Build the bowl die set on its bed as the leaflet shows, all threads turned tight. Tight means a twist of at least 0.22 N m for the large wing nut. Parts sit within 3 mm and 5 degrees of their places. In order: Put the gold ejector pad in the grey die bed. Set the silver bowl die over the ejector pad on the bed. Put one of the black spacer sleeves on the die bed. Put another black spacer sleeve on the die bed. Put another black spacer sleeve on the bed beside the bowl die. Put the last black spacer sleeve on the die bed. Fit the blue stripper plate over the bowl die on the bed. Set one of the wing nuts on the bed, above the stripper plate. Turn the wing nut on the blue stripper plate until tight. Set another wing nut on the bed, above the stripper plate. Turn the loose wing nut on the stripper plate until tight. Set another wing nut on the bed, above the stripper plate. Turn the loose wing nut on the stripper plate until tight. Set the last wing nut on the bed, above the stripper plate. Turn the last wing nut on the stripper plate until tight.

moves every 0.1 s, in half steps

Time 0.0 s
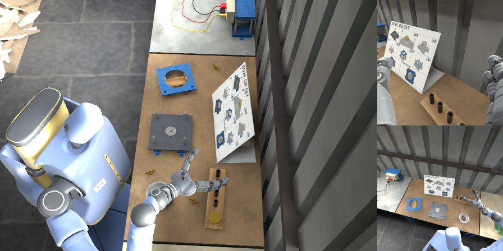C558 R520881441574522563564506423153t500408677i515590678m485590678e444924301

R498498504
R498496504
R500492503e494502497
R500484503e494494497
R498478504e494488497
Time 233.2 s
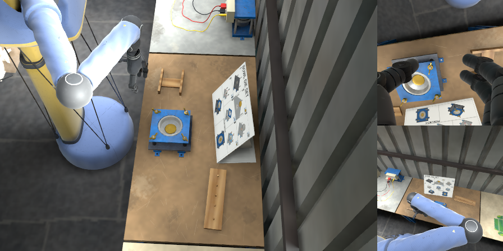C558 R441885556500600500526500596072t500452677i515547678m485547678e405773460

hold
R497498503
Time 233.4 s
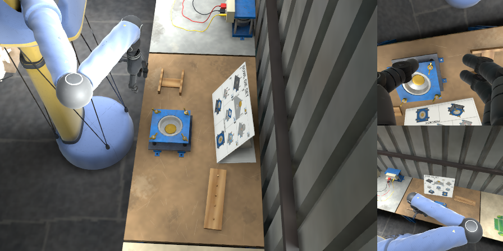C558 R441885556500600500526500596072t500452677i515547678m485547678e405773460

done
